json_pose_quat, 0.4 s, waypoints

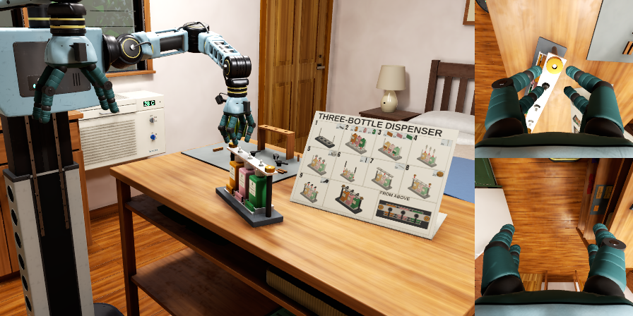R 555 -125 383, 0 0 -100, 0 100 0, 112, tips 19 -66 131, 19 66 131, -19 66 131, -19 -66 131. L 378 442 188, 0 0 -100, -5 100 0, 34, tips 19 25 131, 19 -25 131, -19 -24 131, -19 25 131. Base. Camera 1353 -445 548, -70 64 -31, 67 74 1
{"right": {"position": [0.555, -0.125, 0.383], "rotation": [0.000, -0.001, -1.000, 0.001], "gripper": 0.112, "thumb": [0.019, -0.066, 0.131], "index": [0.019, 0.066, 0.131], "middle": [-0.019, 0.066, 0.131], "ring": [-0.019, -0.066, 0.131]}, "left": {"position": [0.378, 0.442, 0.188], "rotation": [0.002, -0.025, 1.000, 0.001], "gripper": 0.034, "thumb": [0.019, 0.025, 0.131], "index": [0.019, -0.025, 0.131], "middle": [-0.019, -0.024, 0.131], "ring": [-0.019, 0.025, 0.131]}, "base": [0.000, 0.000, 0.000]}

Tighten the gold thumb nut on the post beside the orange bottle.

{"right": {"position": [0.555, -0.126, 0.383], "rotation": [0.000, -0.001, -1.000, 0.000]}, "left": {"position": [0.371, 0.457, 0.179], "rotation": [-0.001, -0.459, 0.889, 0.001], "middle": [-0.019, -0.025, 0.131], "ring": [-0.019, 0.024, 0.131]}, "base": [-0.001, 0.000, 0.000]}
